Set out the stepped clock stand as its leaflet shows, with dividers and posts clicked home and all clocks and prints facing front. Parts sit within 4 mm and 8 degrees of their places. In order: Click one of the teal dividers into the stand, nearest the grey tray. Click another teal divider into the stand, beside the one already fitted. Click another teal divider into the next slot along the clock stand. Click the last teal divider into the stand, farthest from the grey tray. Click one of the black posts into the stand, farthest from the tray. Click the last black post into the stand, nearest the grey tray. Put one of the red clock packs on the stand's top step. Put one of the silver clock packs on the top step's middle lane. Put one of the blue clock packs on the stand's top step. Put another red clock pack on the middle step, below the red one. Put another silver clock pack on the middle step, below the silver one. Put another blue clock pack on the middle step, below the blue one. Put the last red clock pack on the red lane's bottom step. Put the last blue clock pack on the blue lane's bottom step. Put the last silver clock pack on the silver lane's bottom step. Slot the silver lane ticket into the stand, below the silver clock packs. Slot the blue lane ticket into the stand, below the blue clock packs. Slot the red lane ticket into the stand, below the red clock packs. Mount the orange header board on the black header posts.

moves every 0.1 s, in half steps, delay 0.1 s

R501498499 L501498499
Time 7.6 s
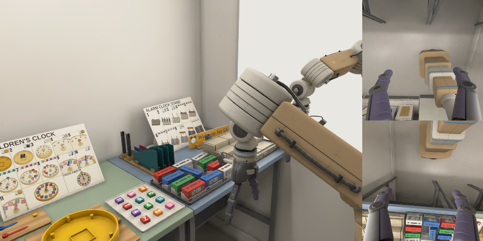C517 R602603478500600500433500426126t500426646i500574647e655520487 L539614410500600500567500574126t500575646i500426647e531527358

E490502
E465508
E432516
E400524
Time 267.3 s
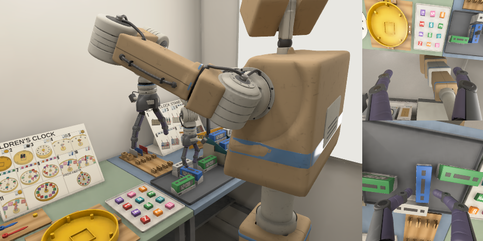C517 R506638534500600500437500422043t500470646i500530646e554544536 L472577455500600500561500579126t500575646i500426647e464500403

hold
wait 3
R506498501
R508498501
R506498501
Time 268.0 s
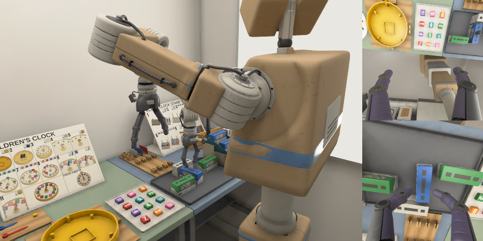C517 R506638535500600500437500422043t500470646i500530646e554544537 L472577455500600500561500579126t500575646i500426647e464500403

hold
hold
R504500496
R503512494500502500500
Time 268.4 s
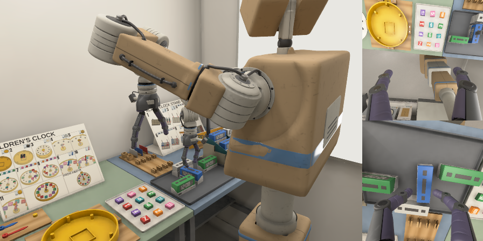C517 R506638535500600500437500422043t500470646i500530646e554544537 L472577455500600500561500579126t500575646i500426647e464500403

R501524494
R501522494
R503518494
R504514498
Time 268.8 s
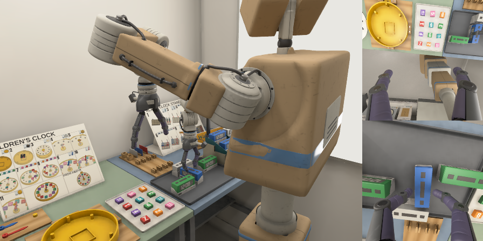C517 R506643534500600500436500423043t500470646i500530646e553547535 L472577455500600500561500579126t500575646i500426647e464500403

R504512500
R506510501
R506508501
R506508501
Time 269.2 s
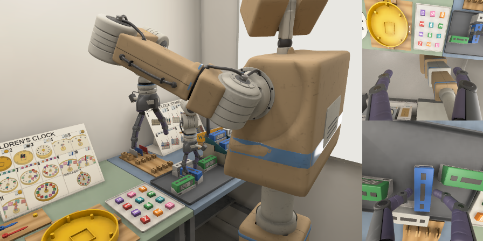C517 R506646534500600500436500423043t500470646i500530646e553549533 L472577455500600500561500579126t500575646i500426647e464500403

R506508499
hold
hold
hold
